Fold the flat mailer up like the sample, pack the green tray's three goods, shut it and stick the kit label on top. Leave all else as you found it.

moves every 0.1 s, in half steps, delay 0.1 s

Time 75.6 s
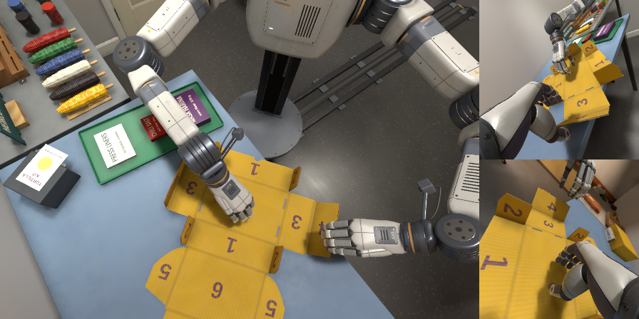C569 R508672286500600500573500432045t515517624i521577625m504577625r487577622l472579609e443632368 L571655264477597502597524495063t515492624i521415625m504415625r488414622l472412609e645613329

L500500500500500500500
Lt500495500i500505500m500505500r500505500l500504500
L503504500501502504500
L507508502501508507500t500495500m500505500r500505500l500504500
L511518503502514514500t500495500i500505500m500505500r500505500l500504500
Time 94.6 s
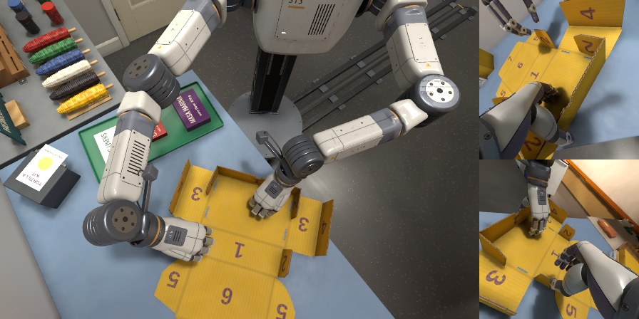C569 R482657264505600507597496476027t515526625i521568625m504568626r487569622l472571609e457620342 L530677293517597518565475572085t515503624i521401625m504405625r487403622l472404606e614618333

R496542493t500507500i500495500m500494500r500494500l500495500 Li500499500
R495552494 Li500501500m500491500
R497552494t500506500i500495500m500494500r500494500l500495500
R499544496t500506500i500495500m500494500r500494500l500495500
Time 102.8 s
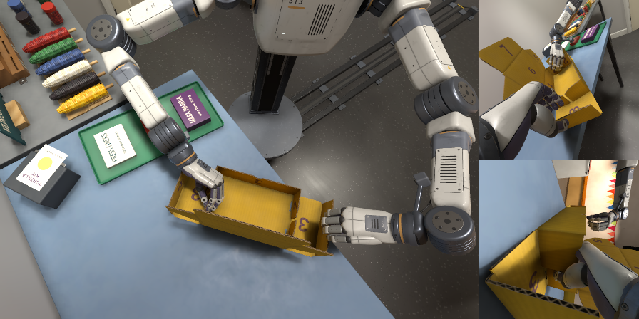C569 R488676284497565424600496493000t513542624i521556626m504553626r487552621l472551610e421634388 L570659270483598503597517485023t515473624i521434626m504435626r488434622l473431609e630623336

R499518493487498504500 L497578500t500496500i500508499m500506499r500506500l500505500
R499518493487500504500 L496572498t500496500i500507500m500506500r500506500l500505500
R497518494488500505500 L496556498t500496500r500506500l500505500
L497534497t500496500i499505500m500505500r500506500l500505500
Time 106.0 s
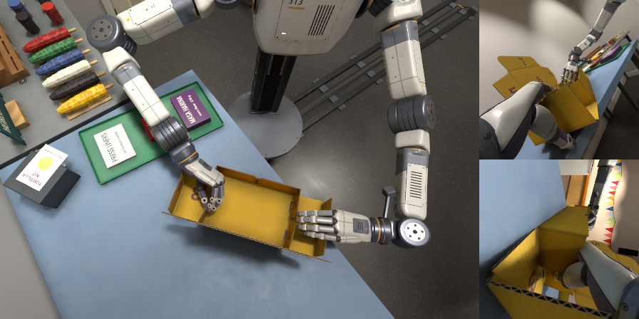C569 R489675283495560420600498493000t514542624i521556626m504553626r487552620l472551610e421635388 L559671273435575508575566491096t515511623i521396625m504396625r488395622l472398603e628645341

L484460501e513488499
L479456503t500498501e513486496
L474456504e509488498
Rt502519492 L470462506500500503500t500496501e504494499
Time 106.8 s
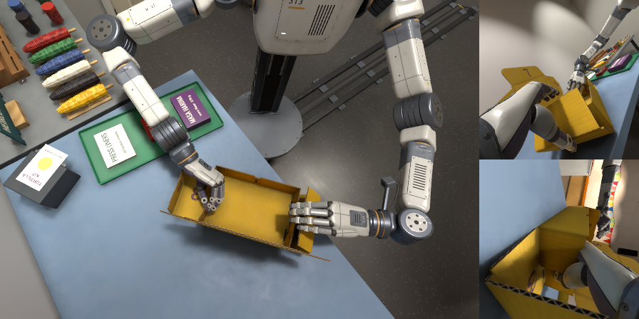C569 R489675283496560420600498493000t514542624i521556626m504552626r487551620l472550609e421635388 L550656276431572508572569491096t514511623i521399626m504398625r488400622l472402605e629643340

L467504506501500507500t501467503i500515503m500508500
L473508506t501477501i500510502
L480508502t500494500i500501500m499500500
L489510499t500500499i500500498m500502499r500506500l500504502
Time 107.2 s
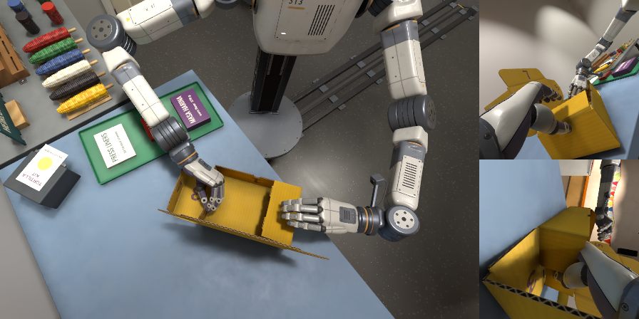C569 R489675283496559420600498493000t515542624i521557626m504552626r488551620l472550609e421635388 L544656277429570508569572492059t515484627i521414629m504407626r488402622l473403606e628645341

L492512500500500497500t500506500i500497498m500501500
R497520497496498501500 L494514500499500493500t500510499i500493498m500499500
L496512498500500492500t500509499i500492498
L497510497500500494500t501504499i500497499m500499500r500502500l500501501
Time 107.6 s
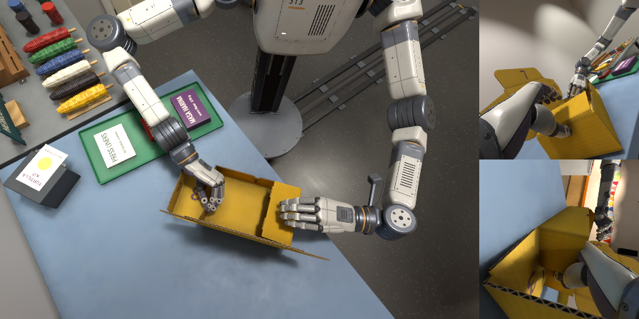C569 R489675283496559420600498493000t515542624i521557626m504552626r487551620l472550609e421635388 L544657278430571508571570491068t514492627i521411627m504407626r488407622l473407608e628645341

hold
Lt501499500m500501500
Lt501499500r500501500
Lm500501500
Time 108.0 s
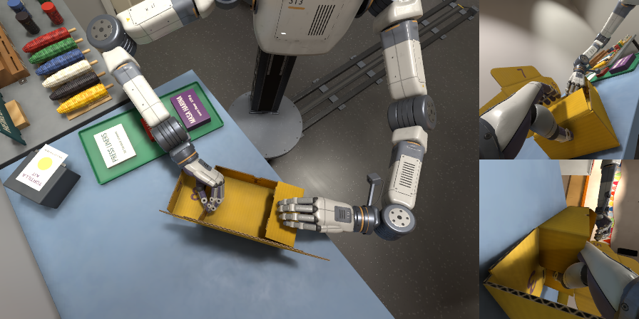C569 R489675283496559420600498493000t515542624i521557626m504552626r487551620l472550609e421635388 L544658278432573508573568491076t514498626i521408626m504406626r488409622l473408608e628645341

hold
Rt501519493l501499499 Lt501498500i500501500m500501500r500501500l500501500
hold
hold
Lm500501500r500501500l500500501
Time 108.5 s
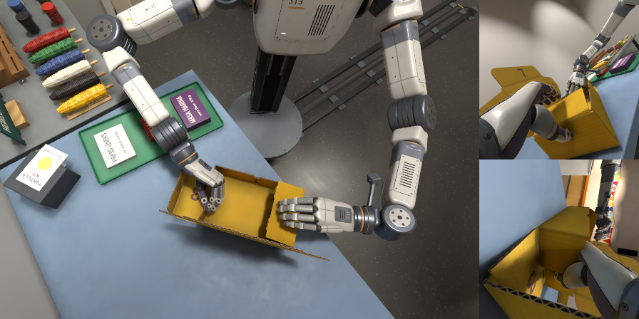C569 R489675283496559420600498493000t514542624i521557626m504552626r487551620l472550609e421635388 L544658278432573508573568491074t515497626i521409626m504407626r488410622l473409608e628645341

Lt500498500i500501500
hold
Lm500501500r500501500
Lt501498500i500501500l500501501
Lt501497500m500502500r500501500
Lr500501500
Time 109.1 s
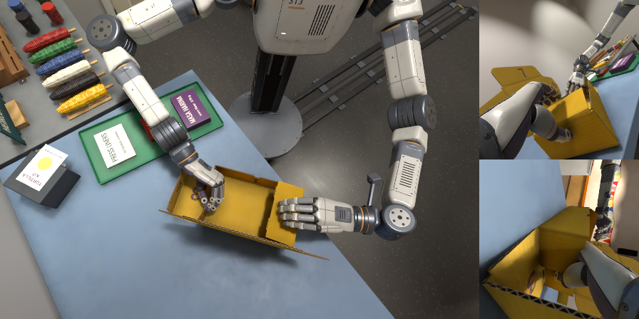C569 R489675283496559420600498493000t514542624i521557626m504552626r487551620l472550609e421635388 L544658278432573508573568491072t515496625i521410626m504409626r488412622l473410609e628645341

Ri499487495l501500500 Li500501500r500502500l500501500
Lt500497500i500502500m500501500
Lm500501500l499500500
Lm500502500r500501500
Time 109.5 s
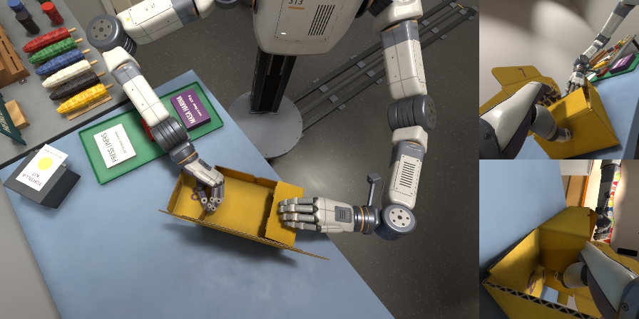C569 R489675283496559420600498493000t514542624i521557626m504552626r487551620l473550609e421635388 L544658278432573508573568491069t515495625i521411626m504410626r488413622l473414610e628645341

Rl499501500 Lt501497500i500501500r500502500l499498499
Li500501500l500499499
Lt500497500i500502500m500501500l500499499
Lt500496500m500502500r500502500l499499499
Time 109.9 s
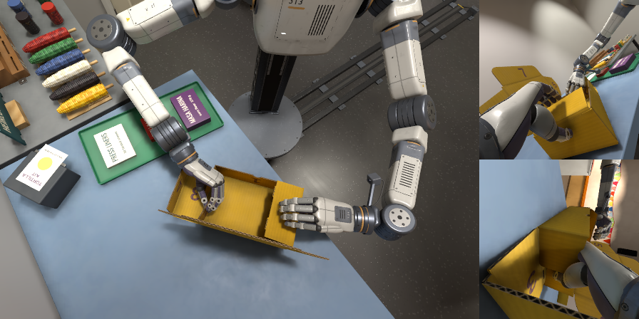C569 R489675283496559420600498493000t514542624i521557626m504552626r487551620l472551609e421635388 L544658278432573508573568491066t515494625i521413626m504412626r488415622l473417611e628645341

R499520496 Li500502500l499498498
hold
Lt500496499i500502499m500502499r500502500l500499498
Ll500500499
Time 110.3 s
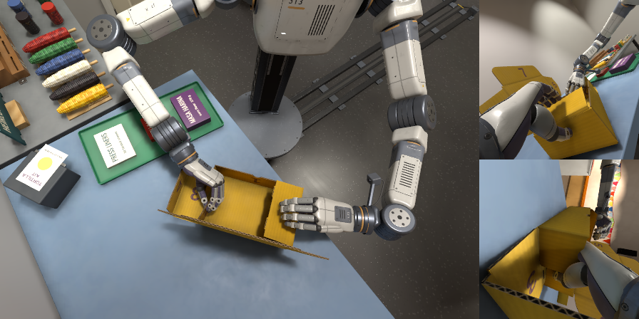C569 R489675283496559420600498493000t514542624i521557626m504552626r487551620l472551609e421635388 L544658278432573508573568491063t515492625i521415626m504414626r488417622l473416609e628645341

Lt500495500i500502500m500503500r500502500l500502500
Lt500493500i500504500m500504500r500504500l500504500
L496506498499500490500i500504500m500504500r500505500l500504500
L494512497497500479500t500494500i500504500m500504500l500503500
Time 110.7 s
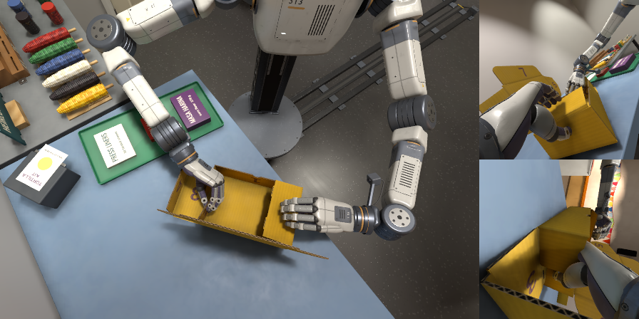C569 R489675283496559420600498494000t514542624i521557626m504552626r488551620l472551609e421635388 L544658278434574508574567491055t515489625i521419625m504418625r488421622l473419609e628644340

L493514498497500473500t501493500i500504500m500504500r500504500l500503500
L493514498497500473500i500504500m500504500r500503500l500503500
L493512498497500473500t500493500i500504500m500504500r500504500l500504500e501466489
L493510498497500473500t500493499i500504500m500504500r499504500l500504500
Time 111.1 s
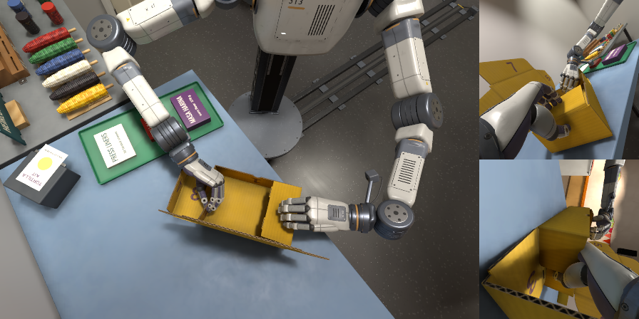C569 R489675283496559420600498493000t514542624i521557626m504552626r487551620l472551609e421635388 L543661278446584506584554490048t515485625i521423625m504422625r488424622l473422609e628641339

L494510497498500480500t500493499i500504500m500504500r499504500l500504500
Lt501493499i500504500m500504500r500504500l500504500
L499504496500500497500t501494499i500504499m500505499r500504500l500504500
Lt501493499
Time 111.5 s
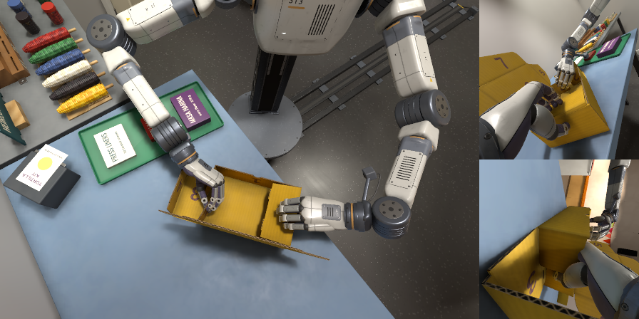C569 R489675283496559420600498493000t514542624i521557626m504552626r487551620l472551609e421635388 L543662278456590505589544489039t515481624i520428625m504426625r487430622l472428609e627636337

Li500503499r500503500l500503500
Lt500493499m500502500
Lm500502500r500502499
Lr500502499
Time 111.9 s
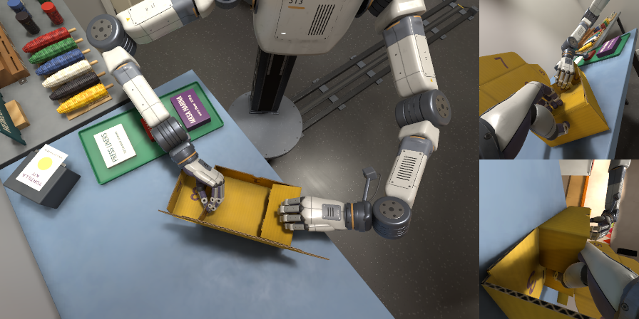C569 R489675283496559420600498493000t514542624i521557626m504552626r488551620l472551609e421635388 L543662278457590505589544489035t515480624i520430624m504429625r487431622l472431609e628635337

Li500501500m500502500l500501500
Rt500519492m501495497l501500500
hold
L494508497500500494500
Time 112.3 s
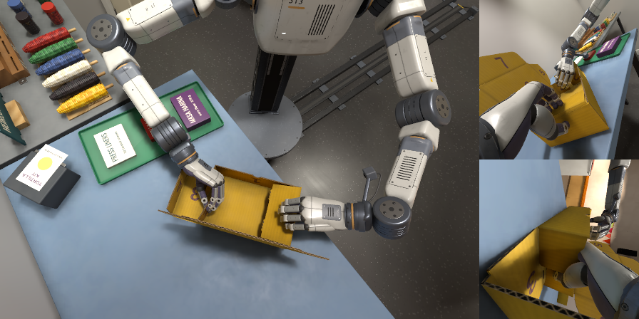C569 R489675283496559420600498493000t514542624i521557626m504553626r488551620l473551609e421635388 L544662278457590505589544489034t515479624i520431624m504430625r487432621l472431609e628635337

L494512497499502484500t500495500
L493516495497504479500t500497500i500499501
L493518495497504476500t500498500i500498501m500499500
L493522495497504476500t500499500
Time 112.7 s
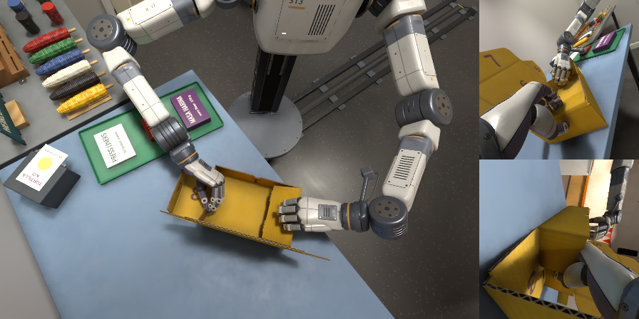C569 R489675283496559420600498493000t514542624i521557626m504553626r487551620l473551609e421635388 L544664278466594504593534487034t516479624i520431625m504430625r487433621l472432609e626633336

L495524494497504473500
L496526496497504476500t500499500
L497526494498502483500t499499500i501501500m500501500r500499500l500497500
L500526494499502490500t500493499i500503499l500501500
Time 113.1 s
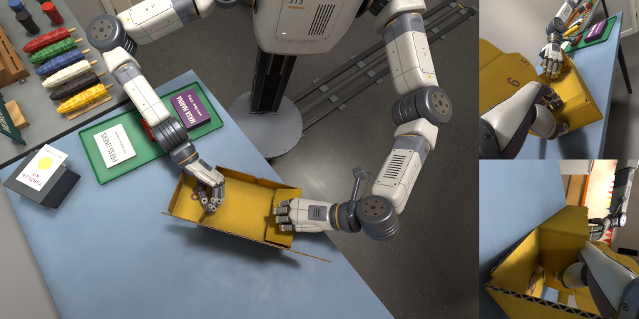C569 R489675283495560420600498493000t514542624i521556626m504553626r487552621l473552609e421635388 L544669277483599503597517484035t515480624i521430625m504429625r487432621l472431609e620629335

L500524494499502493500t500491499i500504499
L499524496499500493500
L497522494499500493500t500493499i500503500m500501500r500501500l500502500
L497522494499500493500t500493499i500503500m500502500r500502500
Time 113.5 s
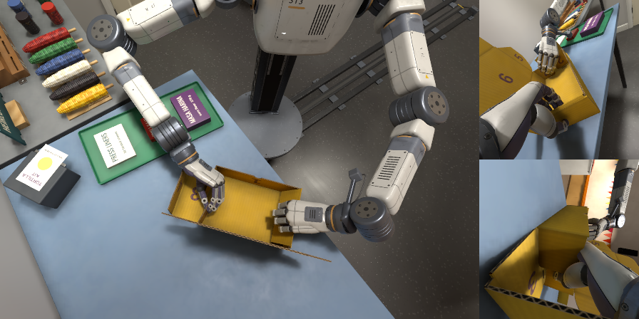C569 R489675283495560420600498493000t514542624i521557626m504553626r487552621l473552609e421635388 L544673277488599502598512483028t515474624i521433624m504430625r487431621l472432609e618629334

L499518493499502493500t500493499i500504500m500503500
L499516493499502493500t501492498i500504499r500503499l500502500
L499516493499502493500t501491498i500505499m500503499
L499514493500500494500t501490498i500506499m500504499r500503499l500502500
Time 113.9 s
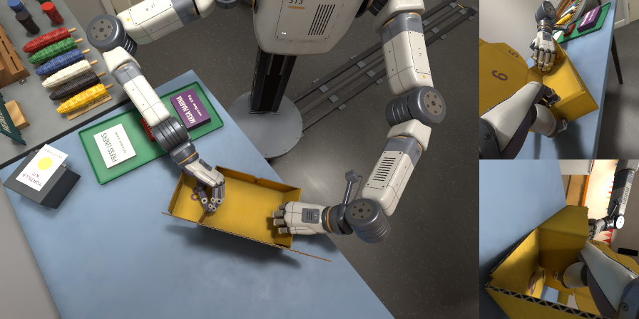C569 R489675283495560420600498493000t514542624i521557626m504553626r487552621l473552609e421635388 L545675276492600501598508482023t515472623i521435624m504433625r487433621l472434609e617629334

L500514492500500494500t500489498i500506499
L499512490500500494500t500489497i500506498
L501512489500500494500t500487496i500507498m500504499l501502500
L501512489500500494500t500486496i499508498r501503500
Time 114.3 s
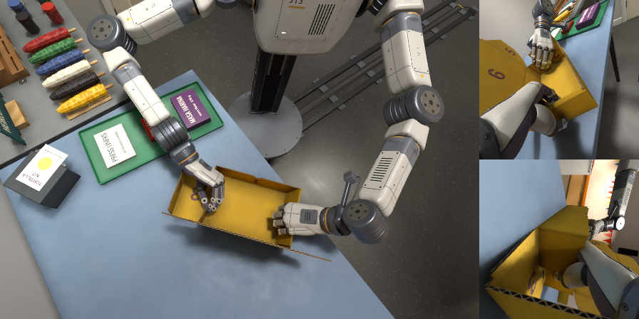C569 R489675283495560420600498493000t514542624i521556626m504553626r487552621l473552609e421635388 L545675275495600501598505482018t516469623i521437624m504435624r487434620l472436609e614628334

L502512490497500494500t500486496i499509498m500504499
L502510490493500498500t500486496m500504499l500501500
L503510492486502505500t500485495i499509497m500504499r500504499e535506503
Rl502499500 L505510493477502510500t500484495i499510497m500505499l500501500e558514507
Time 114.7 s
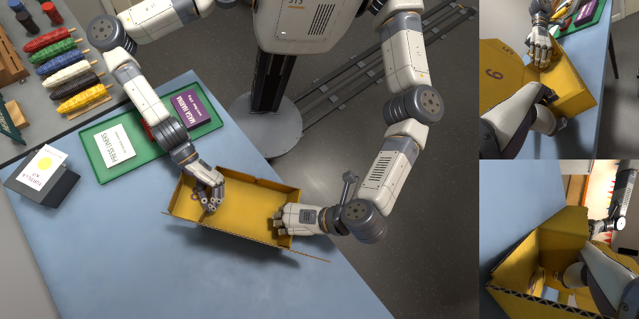C569 R489675283495560420600498493000t514542624i521557626m504553626r487552621l473552609e421635388 L545676275497600498598503481015t516467623i521438624m504436624r488435621l473436609e614627334

L506510495470504514500e570520512
L506508495467504517500t500484494i500512496m500506498r500504499
L504508496465506518500t500483494i500513496m500507498r500504499l500501500
L506508495465506518500t500482494i500514495m500507497r500504499
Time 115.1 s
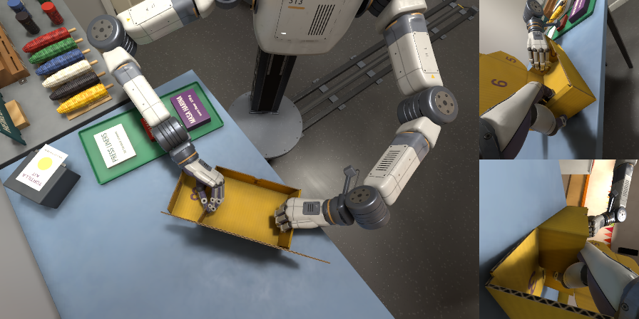C569 R488675283495560420600498492000t514542624i521557626m504553626r487552621l474552609e421635388 L545676275487597478597508476013t516465622i521438624m504437625r488437621l473437609e626631336

L506508495465506518500t500482494i499515495m500507497r500504499l500501500
L506508495465504518500t500481493i499516495m500507497r500504499l500501500
Rt501519492i499488495l499499499 L506506495464504520500t500480492i499517494m500508497l500502500
L506506495468504518500
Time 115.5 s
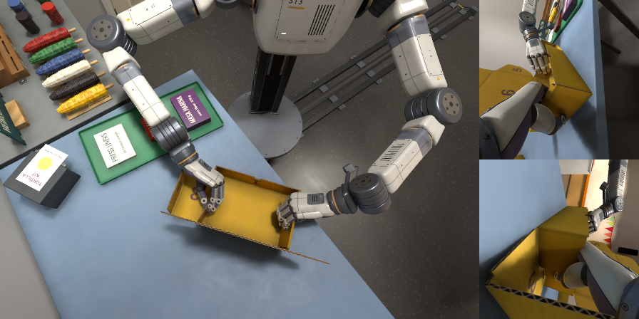C569 R488675283495560420600498492000t514542624i521557626m504553626r487552621l474552609e421635388 L546676274475587457594513470010t516463622i521439625m504438624r487438620l473438609e636637340

L506506495472504514500t501478491i499518493m500509497r501505499
L505504493481502509500t501477490i498519492l501503499
Le511504506
Lt501475489i498520492m501510496r500506498
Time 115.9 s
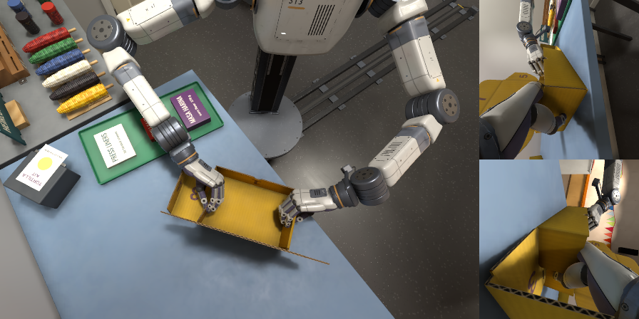C569 R488675283495560420600498492000t514542624i521557626m504553626r487552621l473552609e421635388 L546676274467577445592515465008t516463622i520440624m503440625r488439621l472439609e642643345

Lt501474488i499521491m501510495
Lt501473487r500506498
hold
R499516499497498500500t501512495i500492497m500496498l501500500 Lt500476490i504517494m501509496r501506498
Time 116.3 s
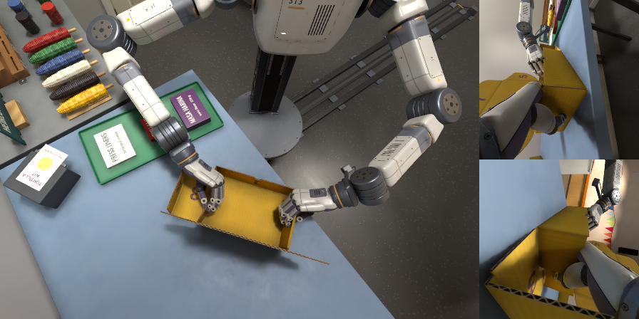C569 R488675283495560420600498492000t514542624i521557626m504553626r487552621l473552609e421635388 L546676274467577446592515465007t516463622i516441624m504440625r487440621l472439609e642642345

R500510500506500500500t500503499i500498499m500499499l501500500 L501506489498500504500t499483494i504514496m501507497r501505498l501501500
R500500500513502499500t500498500i500502500m500502500r500502500l500502500 L498510489t498487496i504512496m500506497
R501488501523506498500t500497500i500504500m500504500r500504500l499504500 L496514490498502504500t497490497i501510497m500505498r500504499l500501500
R500472503530512494500t501493500i500506500m500508500r500507500l499508500 L496520493498504504500t497491497i500507497m500503498r500503499
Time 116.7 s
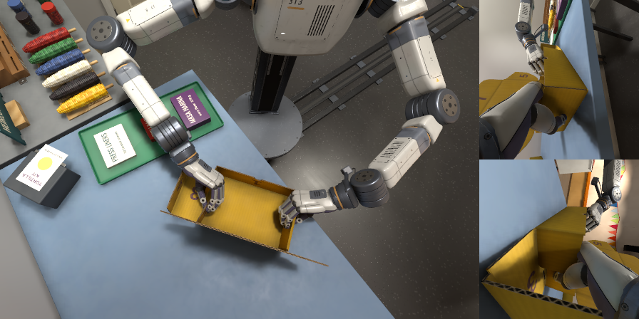C569 R488675284493567426599499489003t514539624i521559626m504555626r487553620l473553609e421634386 L545676273466577446592516464008t515464623i521442625m504441624r488441621l473439609e642643344

R494454503532516490500t501480499i500518499m500516499r500517501l499519500 L496526493498504504500t498492498m500502499
R490446501530516486500t501471500i500525499m500527499r500529501l500524502 L496532493t499492498i500506498
R487444501529516484500t501464500i500533500m500530500r500536501l498533499 L496540493t502489497i500504499m500501500r500499501
R486444499528518483500t501470501i500528500m500533500r500530501l499528496 L499546493
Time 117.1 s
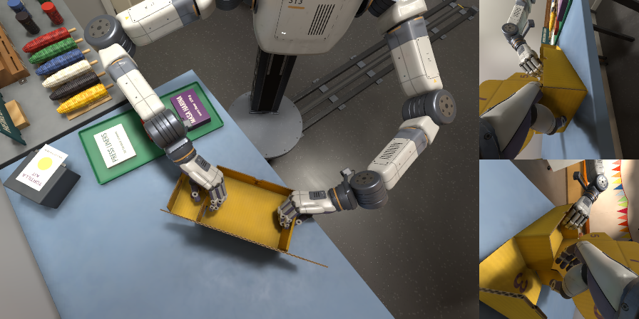C569 R487665286492582443597494478055t515512625i521584626m504581626r487581622l472580611e422631383 L545676273464576446591518463009t513467624i521443624m504442624r488442620l473440609e640644344

R487448498528518483500i500517500m500523500r500520500l500522493 L502548493499500499500
R489456499531518483500t500489499i500507499r500511499 L502550493t503490497m500499500r500501500
R487468501532516485500i500503499r500507499l501506497 L500548494496500498500i500501500
R487478504533514486500 L502548493494498497500t504492498
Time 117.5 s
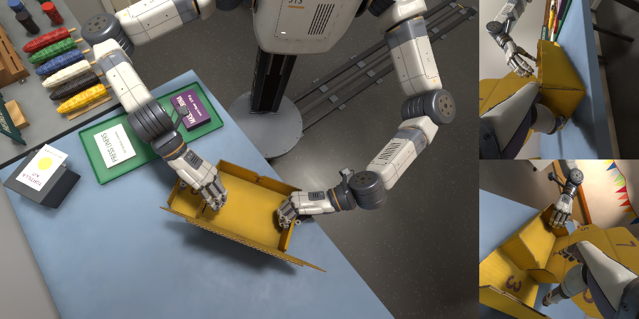C569 R485656288495591459593489466095t515492624i521601626m504603626r487602622l472601604e422629381 L545677273465577447592517465006t512465623i521445624m504442624r487441621l473440609e640644344

R487486501533512486500i500503499 L503548492493496493500
R487486501533514486500t500499500 L506550492493494490500
R489488502533514486500 L508552490491490487500t504491498i500503499m500501500
R484490504530510486500 L510552491491490487500
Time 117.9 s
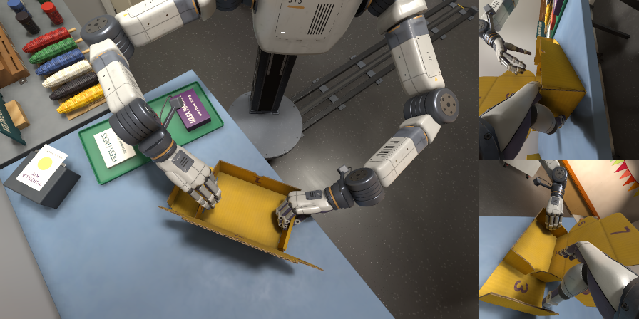C569 R482652291502598480589489455096t515490624i521601626m504603626r487605622l472602603e423627378 L545678273472579445594511468006t513464623i521444624m504441624r487440622l472439609e640642343

R476502506521500481500 L513550491491490487500e508492500
R466514510510490478500 L510544493491492490500m500502500
R461524511500482476500 L512542492492492491500
R466526507494480478500 L512538492496498496500
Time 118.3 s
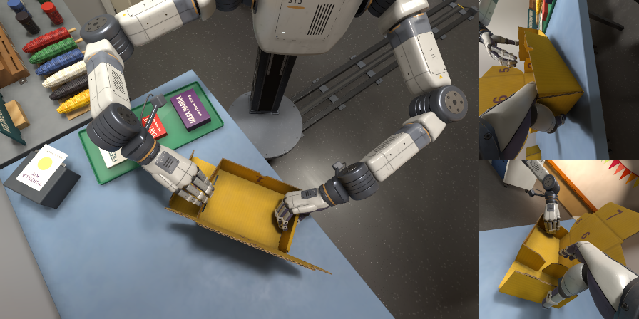C569 R477652295517598492588481457096t515490624i521601626m504603626r487605622l472602603e422628381 L545679273484578440597501475006t514462623i521443624m504441625r487441622l473440609e641637342

R476520500492484485500 L507522493500508508500
R486514499495490491500 L503510494502514517500
R494508497 L502508496501510516500
hold
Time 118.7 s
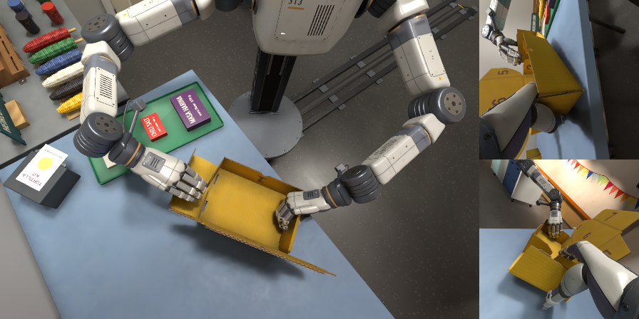C569 R474655295526596490590473465096t515490624i521601626m504603626r487605622l472602603e421630383 L546679273476579443595508470006t514463624i521443624m504442624r487442621l473440609e641639343

hold
hold
hold
L500510497
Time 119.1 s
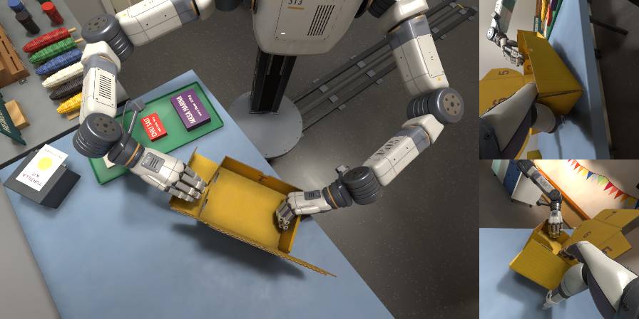C569 R473655295525596490590473465096t515490624i521601626m504603626r487605622l472602603e421630383 L545679273474578443595509470006t515463624i521443624m504442624r487442621l473440609e641640343

R501500499
R501500501
R501500501
hold
hold
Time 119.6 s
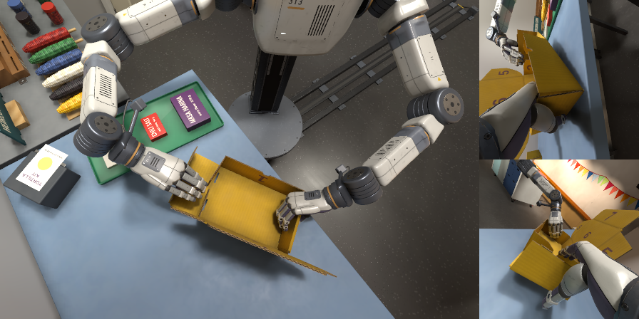C569 R474655296525596490590473465096t515490624i521601626m504603626r487605622l472602603e421630384 L545679273474578443595509470006t515463624i521443624m504442624r487442621l473440609e641640343

R500502497 L500506497500506506500t500492497r500501500
L499500499499510511500
L497496497501512516500
L497492497501510516500
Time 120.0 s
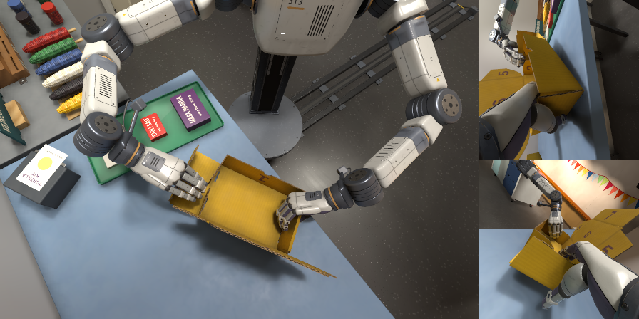C569 R474655296525596490590473465096t515490624i521601626m504603626r487605622l472602603e421630383 L545679273469577445593513466006t515463623i521443625m504442624r487442621l473440609e641643344

hold
L500502500498504504500t500490497
L500510500499502501500
L501518501
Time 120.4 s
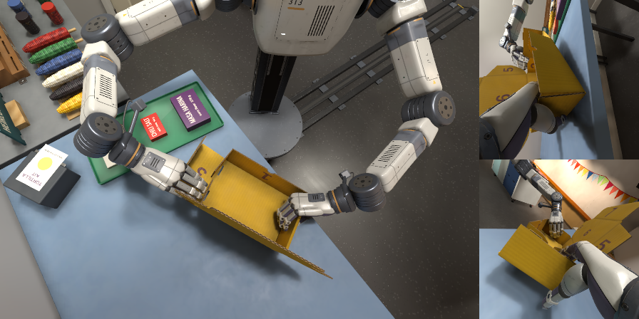C569 R474655296525596490590473465096t515490624i521601626m504603626r487605622l472603603e421630383 L544678272463576446591518462006t514464624i521444624m504442624r487442621l473440609e640645344

L501524501
L501530501499498499500r500502499
L501534501t501491497
L501534501t502491497r500501500
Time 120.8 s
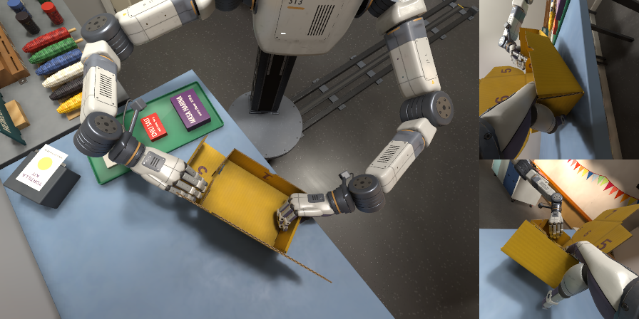C569 R474655296525596490590473465096t515490624i521601626m504603626r487605622l472603603e421629383 L544679272464577447591517463006t514463623i521443624m504442625r487442621l473440609e639644344

hold
L503534500496496498500
L506536500493494493500
L507538499493490490500e514494503
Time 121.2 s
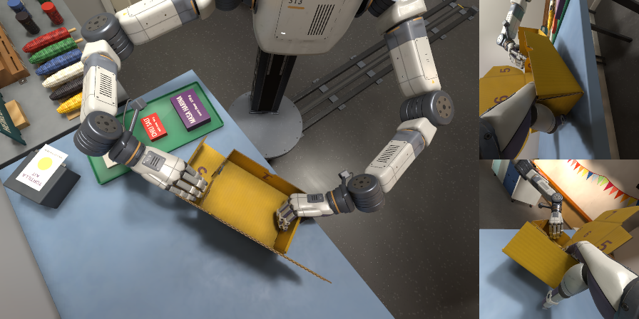C569 R474655296525596490590473465096t515490624i521601626m504603626r487605622l472603603e421630383 L544679272465578447592516464006t513463623i521443624m504442625r487442622l473440609e639644344

L510540499492488488500
L513542496491486487500
L514544495492488485500
L514544495494488487500
